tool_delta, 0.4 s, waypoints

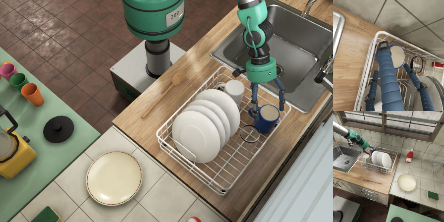R 339 974 570, 20 84 -50, 31 -54 -78, 104. Camera 1075, -3 86 51, 100 3 0

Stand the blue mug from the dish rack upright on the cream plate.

R500485523499500500500
